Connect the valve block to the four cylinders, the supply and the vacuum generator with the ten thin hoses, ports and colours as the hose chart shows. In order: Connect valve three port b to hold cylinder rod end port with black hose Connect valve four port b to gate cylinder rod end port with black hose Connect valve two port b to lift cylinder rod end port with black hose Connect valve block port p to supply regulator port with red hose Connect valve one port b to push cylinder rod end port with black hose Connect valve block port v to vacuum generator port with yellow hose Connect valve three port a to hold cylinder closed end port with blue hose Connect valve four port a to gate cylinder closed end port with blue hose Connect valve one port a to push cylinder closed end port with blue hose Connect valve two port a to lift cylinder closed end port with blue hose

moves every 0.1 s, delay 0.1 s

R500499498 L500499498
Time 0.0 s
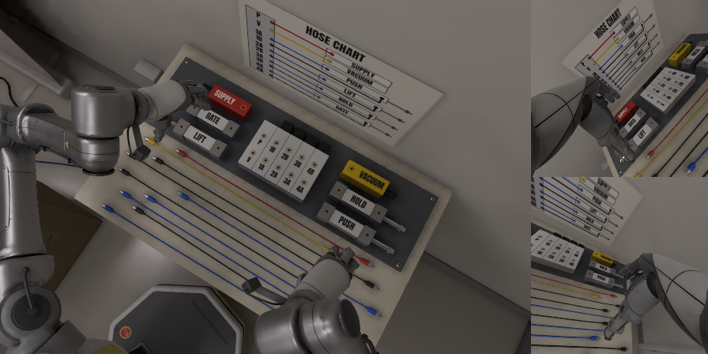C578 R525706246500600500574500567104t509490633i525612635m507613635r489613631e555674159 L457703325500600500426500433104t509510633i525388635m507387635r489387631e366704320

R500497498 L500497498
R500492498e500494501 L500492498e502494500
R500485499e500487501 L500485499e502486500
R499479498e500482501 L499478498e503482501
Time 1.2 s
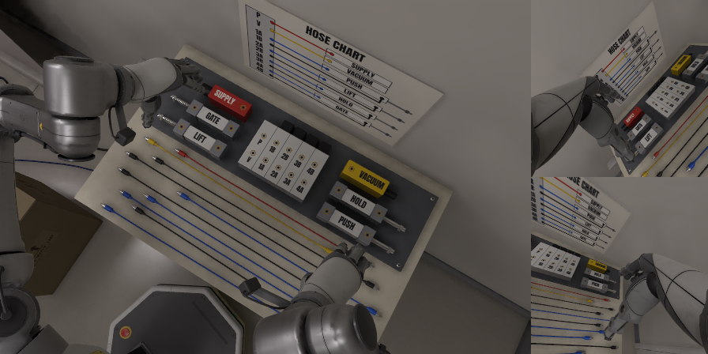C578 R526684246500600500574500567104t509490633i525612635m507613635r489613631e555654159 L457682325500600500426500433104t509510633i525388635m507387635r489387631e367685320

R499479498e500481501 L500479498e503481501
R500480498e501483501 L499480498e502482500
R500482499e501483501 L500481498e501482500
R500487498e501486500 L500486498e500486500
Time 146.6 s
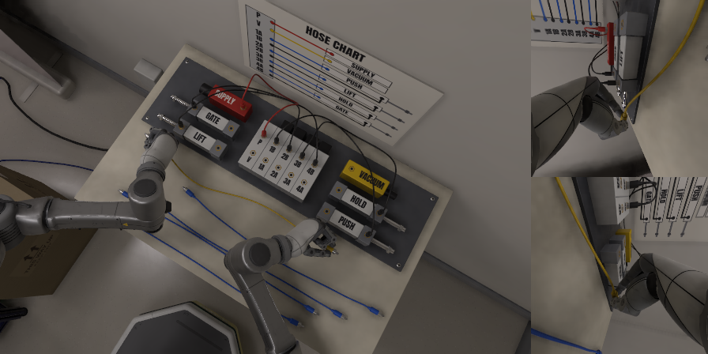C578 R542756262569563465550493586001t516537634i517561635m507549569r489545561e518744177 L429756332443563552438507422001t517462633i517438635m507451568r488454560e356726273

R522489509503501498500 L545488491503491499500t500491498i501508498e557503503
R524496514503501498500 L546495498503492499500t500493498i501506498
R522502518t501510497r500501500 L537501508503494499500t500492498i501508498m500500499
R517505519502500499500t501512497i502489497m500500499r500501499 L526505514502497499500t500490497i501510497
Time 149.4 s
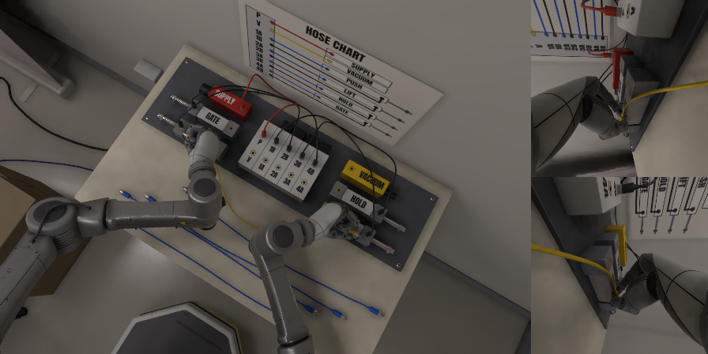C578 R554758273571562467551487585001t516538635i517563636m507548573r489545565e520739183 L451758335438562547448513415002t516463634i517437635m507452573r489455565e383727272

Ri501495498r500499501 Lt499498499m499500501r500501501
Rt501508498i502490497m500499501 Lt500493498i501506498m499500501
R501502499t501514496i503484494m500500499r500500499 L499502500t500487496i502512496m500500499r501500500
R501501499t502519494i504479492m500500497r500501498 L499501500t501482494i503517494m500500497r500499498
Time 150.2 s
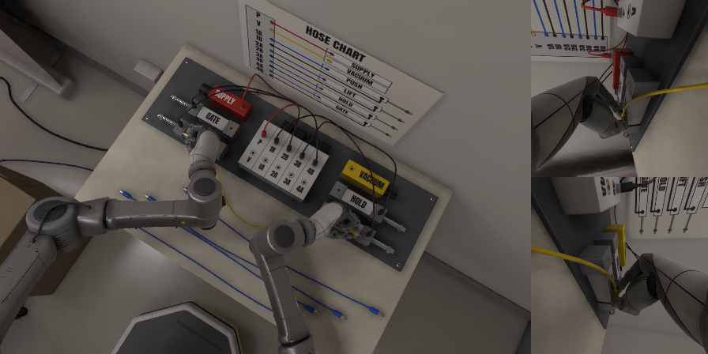C578 R555757274570563467551488585000t517538634i519561636m507548571r489545562e520739183 L452757335438563547448512415000t517461634i517438635m507452571r489455563e383727272

R503458502504499507500t501513496i500486495m500501498r500501498e511486507 L503458502495501493500t500491497i502509497m500499498r500499498e500482512
R507449497504500508500t501511497i500488496e514482508 L501449502495501492500t499492497i501508497e499480513
R511446495504500508500t502513496i501485495e514480510 L500447502495500493500t499492497
R514447494503501507500t502515495i502484494 L499446504495499494500t500489497i501510497
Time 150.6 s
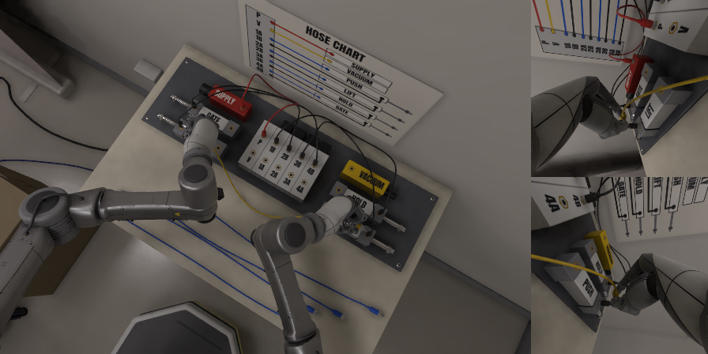C578 R556742275564571471551488585001t516538634i518562636m507548568r489546560e524734185 L453742336445572543449512415001t516462634i518438635m507451568r489454561e382721276

R515448494502501507500t502518494i502482493 L499447504494499494500t500487496i502512496
R515450495503502509500t502519493i503481492 L500450504493498493500t500485495i502514495
R515452497504503512500t503519493 L500452506492497491500t501484494i503516494
R515460504505503514500t503519493 L504460511491496490500t501482493i503517493
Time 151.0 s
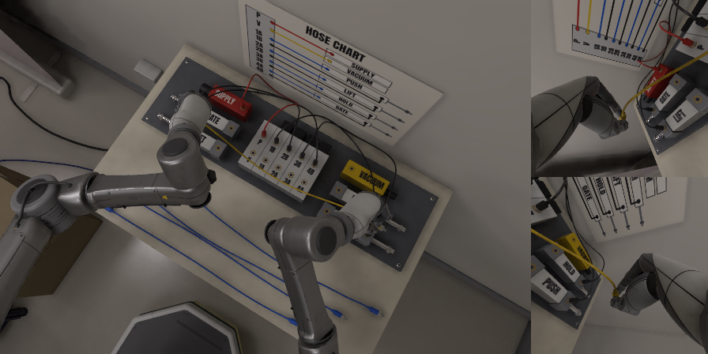C578 R562720273554580474554491584001t516538634i517561636m507549568r489547560e529725190 L453720338452581535451509413001t517462634i517438635m507451568r489454561e384712281

R516472515506504514500t502519493 L511473518490494489500t500483494
R517482524506506514500 L518482524490492488500t501483494e528475503
R520487529506507514500t502519493 L522487527491490488500t500483494e531473501
R520489530507508513500t502519493 L524489528492489487500t500483494e535471499
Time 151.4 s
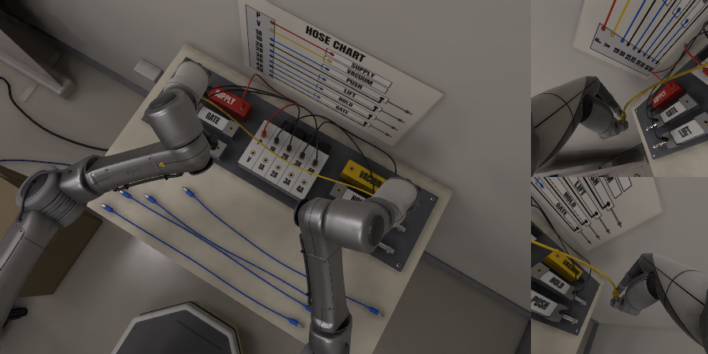C578 R568708279533592478561497580001t516538634i517561636m507549568r489547560e529712200 L459708345465592518460503408000t517461634i517438635m507451568r489454561e394702283

R520491529507508512500t502519493 L525490527493488487500t500483494
R518491527508508511500t502519493 L524491524495488487500t500483494
R517493525509509511500t502519493 L523493521496488486500t500483494
R514495522510509510500t502519493 L521495517497487486500t500483494
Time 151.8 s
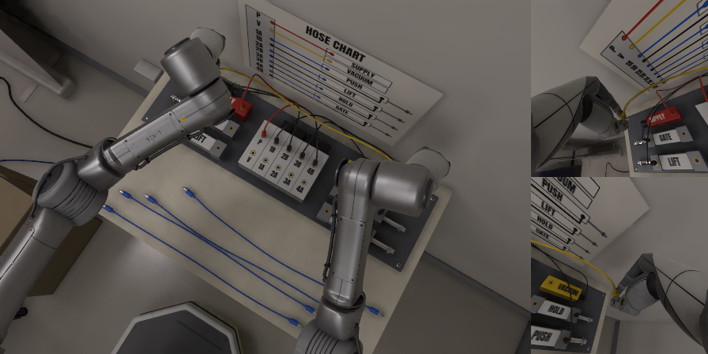C578 R577704293511598484570504572001t516538634i517561636m507549568r489547560e527695210 L471704357481598500477496403000t517461634i517438635m507451568r489454561e409688282

R511496517512509509500t502519493 L518497513499487486500t500483494
R507499512513509508500t502519493 L516500506501488485500t500483494
R502503510513509508500t502519493 L516503500501488484500t500483494
R496507509513509508500t502519493 L516507496501488484500t500483494
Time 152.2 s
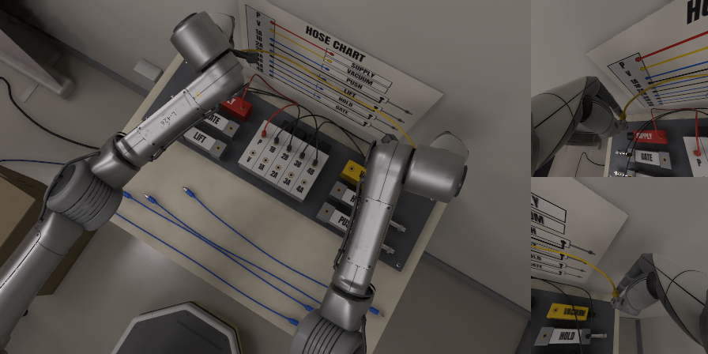C578 R581703302493600499578506562001t516538634i517561636m507549568r489547560e525684214 L481703363503600494495494400000t517461634i517438635m507451568r489454561e418680279

R491511510513509508500t502513496i503486495 L517510494502488485500t499488496i502512496
R487514511513509507500t501509498i501491497 L519514491503488485500t499490497i502510497m500500499
R485516512514509507500 L521517490503489485500t499493498i501507498
R483519512514508507500i501491497 L521520489503489485500t499492497i501509497
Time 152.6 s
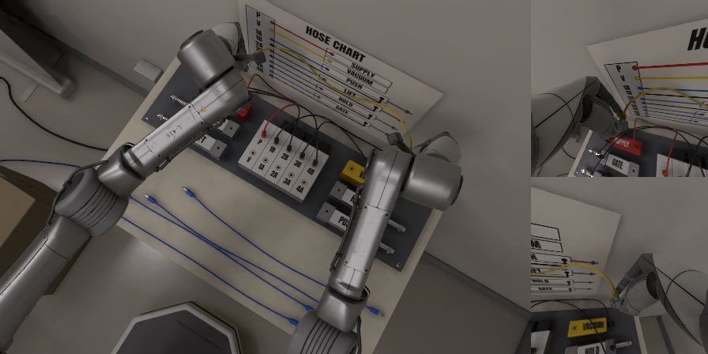C578 R578707308483596520585505552001t516537634i518561636m507549568r489547560e524691213 L490707361527596499512495401001t517462634i517438635m507451568r489454561e418689277

R482523511514508506500 L521523487504489485500t499491497
R481528510514508505500 L519528484505489485500t499491497
R480533507514508505500t502512496i502489496 L514533479506490486500t499491497e495542484
R481533502513507504500t502514495i502487495e489539485 L505535471506491488500t499489497i502510497e486547484
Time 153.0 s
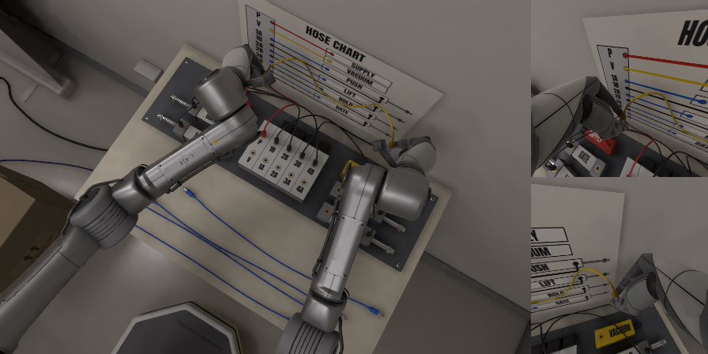C578 R570717315478588542591503542002t516537635i517561636m507549568r489547560e518707211 L500717356547588510528496404001t517462634i517438635m507451567r489454561e419704272

R483530497510505502500t502515495i502485494e499535479 L493532463505493491500t499487496i502512496e474548486
R484527493508503501500t502517495i503483494e504529476 L486529457504496493500t500486496i503514495e470546485
R486526491507502501500t502519494i503482493e506524476 L482529456503498495500t500484495i503516494e473544480
R488527491505501501500t502519493i503481492e505520479 L482530459502498497500t500483494i503518493e473537481
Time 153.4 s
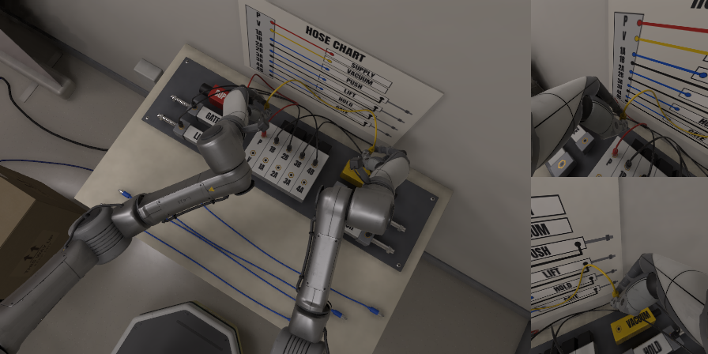C578 R562732315479578559594500534001t516538634i517561636m507549568r489547560e517727198 L498732340559577524539499408001t517461634i518438636m507451567r489454561e405730262

R490529492503501501500t503519493e505517481 L483532463502498498500t500483494e475531483
R493528494502501500500t502516495i503483494e504512485 L486531472t500483494e480525483
R496525496t502511497i502489496m500500499 L490528482t500483494e487517487
R498517497t501509498i501491497 L494519490t500486495i501515494
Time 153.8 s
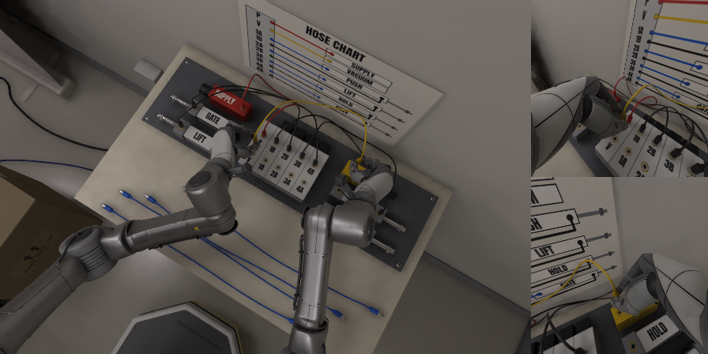C578 R558745312480576562595499532001t516538634i517561636m507549568r489547560e518734191 L492746326560575527541500409000t517461634i519438636m507451567r489454561e396742255

R499508498 L497508496t499491497i500509496
Lt499493498i500507498
Rt502510497m500500501 Lt499493498i501507498
Lt499493498m500500501
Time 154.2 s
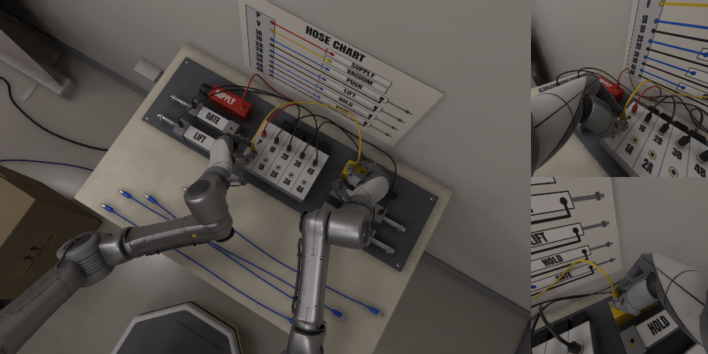C578 R558748312479576562595499532002t516537635i517561636m507549567r489547560e517735191 L491749324560575527541500409001t517462634i517437636m507451567r489454561e395743254

Lt499493498
Lt499492497i501508497
R498497499 Lt499492497
Lt499492498
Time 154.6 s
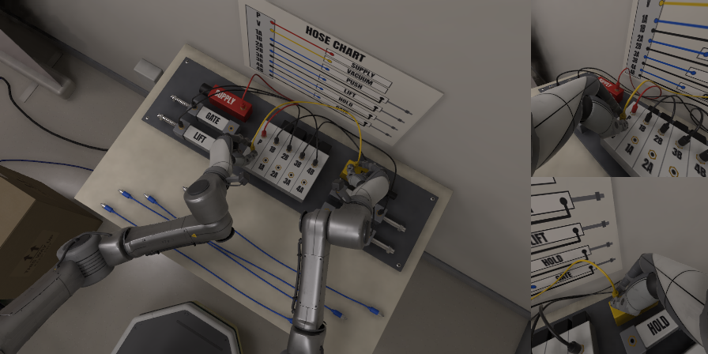C578 R558748312479576562595499532002t516537635i517561636m507549568r489547560e517735191 L491749324560575527540500409001t517462634i517437635m507451568r489454561e395743254

Lt499492498
Lt499492498
Lt499492498
R499499499t502511497i502489496r500500501 Lt499490497i502510497
R498501499501500500500t502517494i503483493 L499501499t500485495i503515495
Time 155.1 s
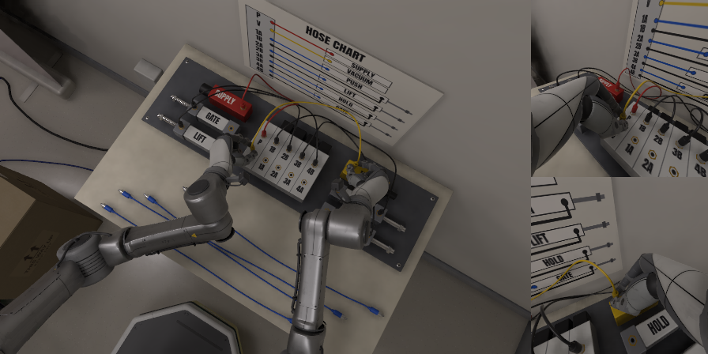C578 R558748312479576562595499532002t516537635i517561636m507549568r489547560e517735191 L491749324560575527540500409001t516462634i517438635m507451568r489454561e395743254

R498504499t502518494 L499504498t500484494i503516494
R499505499t502518494i503482493 L499505498t500484494
R499504498t502518494r500500499 L500504499t500484494
R499504498 L500503499t500484495i502516494
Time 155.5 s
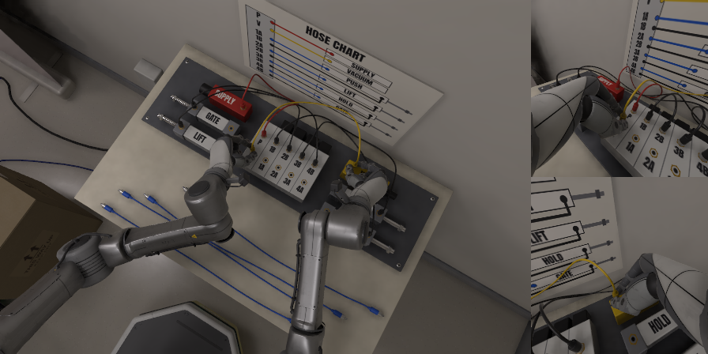C578 R558750312479575563595499532001t516537634i517561636m507549568r489547561e517735190 L491751324560575527541500409000t517461634i518438635m507451568r489454561e395744253

R499504499t502518494 L499503499t500484495
R499504499t502518494 L499504499t500484495
R499504499t502518494 L499505499t500482494i502518493
R500504500t502522492i504479491 Lt501479492i503521491
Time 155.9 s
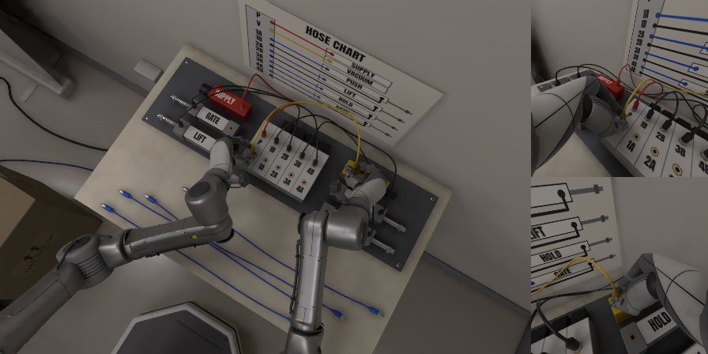C578 R558751312479575563595499532001t516538634i517561636m507549568r489547560e516736190 L491753324560575527540501409000t517461634i518438635m507451568r489454561e394744253

Rt503525490i505475489 L500503500t501475490i504525489
Rt503529488i505472487 Lt502472488i506528487
Rt504532486i506469484 Lt503469486i506531485
R499502499t504534484i507466482 Lt503466483i505533482
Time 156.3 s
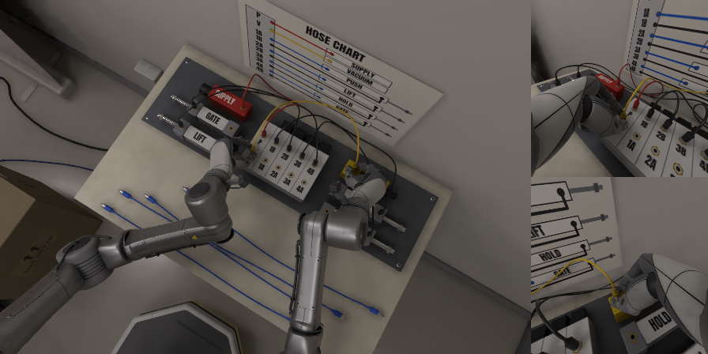C578 R558752312479575563595499532000t517538634i517561636m507549568r489547560e516736190 L491753324560575527540500409000t517461634i519438635m507451568r489454561e394744253

R499503499t504536483i507465481 L499503500t503466483
R499506499t504536483 L499506500t503467484
R499509499t504536483 L500509500t503467484
R500511500t504536482i507464480 L500511500t503467484
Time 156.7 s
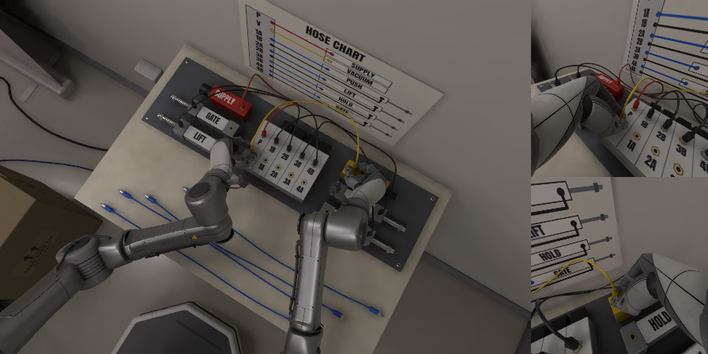C578 R558752312479575563595499532000t517539634i518561636m507549568r489547560e516736190 L491753324560575527540501409000t517460633i517438635m507451568r489454561e394745253

R500512500t504536482 L500512500t503467484
R500511500t504536483 L500510500t503467484
R500506499t504535483 L499507500t503467484
R500503500499500501500t504536483 L499503500t503467484
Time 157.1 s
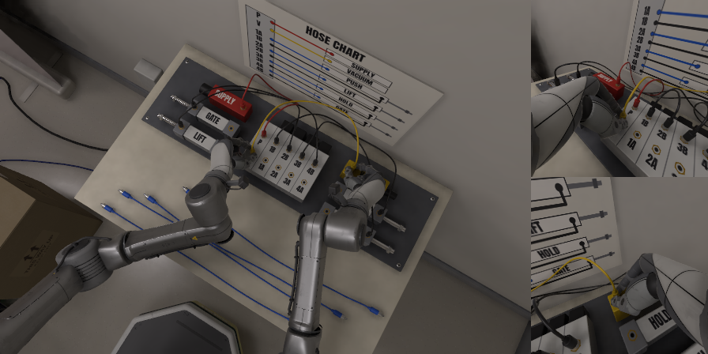C578 R558754312480574564595498532000t517539634i518561636m507549568r489547560e515737190 L491755324561575528540501409000t517460633i517438635m507451568r489454561e394745252

R500499500t505536483 L500500500t503467484
R500497500t505536483 L500498500t503467484
R499496500t505536482 L499497499t503467484
R499496499t505536482 L499497499t503467484i507534482
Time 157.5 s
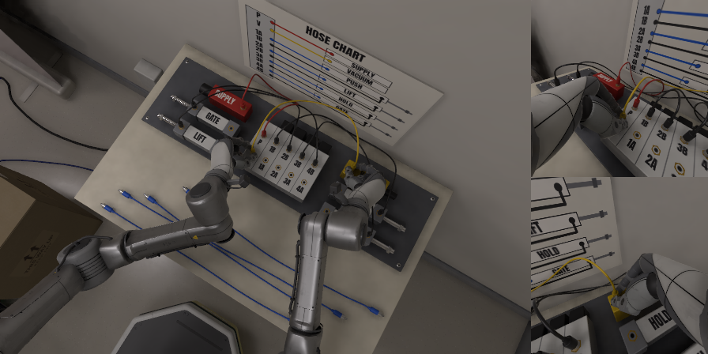C578 R558753312479575563595500532000t517538634i518561636m507549568r489547560e516736190 L491754324560575527540500409000t517460634i517438635m507451568r489454561e395745252

Rt505536482 Lt502472488i506529486m500500499r500500499
Rt505536482 Lt500480492i504522491r500499499
Rt504536482 Lt501476490i505525489
R499497499t504534485i507466482r500500501 L499498499t500485495i503516494
R499499499t502522491i504479490m500498503r500499504 L499500499t500497499i500503499r500501501
R499500499t500503498i500498498m500499505r500497507 L499501499t500500499i500499500
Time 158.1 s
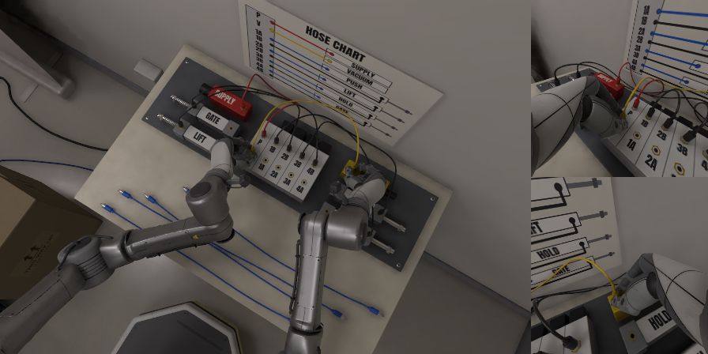C578 R558753312479575563595500532000t517538634i517561636m507549568r489547560e516737190 L491754324560575527540500409000t517461634i517438635m507451567r489453560e395745252

Rt499494500i499508500m499499507r500498506 Lt500500499
Rt499493500i499508500r500499506 Lt500501500
Ri499508500r500499505 Li500500499
R500496496i500503500m500500502 L496496498t499503500i499496499e498498504
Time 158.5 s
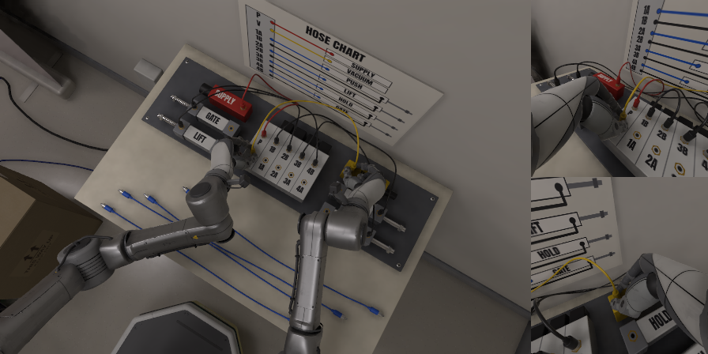C578 R558753312479575563595500532008t516533634i517568635m507547576r489544569e515737190 L491755324560575527540500409003t516463634i517436636m507451567r489454561e395745252

R503488490t500500501m500500502r500500502 L490488495t499505500i499494500m500501505r500502504e493499504
R505480481t500501500i500499500m500500502 L484480492500500501500t499504500r500503507e491499504
R506476469498499499500m500500502 L480475488499502505500i500498500m500501508r500502507
R506477464495497498500m500500502e520501480 L479475487499503510500i500501500r500501506
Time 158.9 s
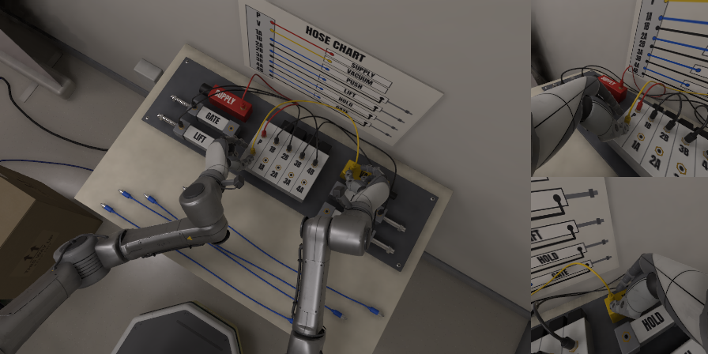C578 R559747306479575563595499532010t515532634i517570635m507547578r489543572e519738184 L486749322559576527540501408010t516468634i516430635m507453572r489456566e390745254

R505481469493496498500m500500502 L484479489498504515500m500500503r500500504
R504486475491495497500 L490484492498504518500m500500502
R502489481491495497500 L494486494498505518500m499500502
R501490484491495497500 L495488495498505518500m499500502
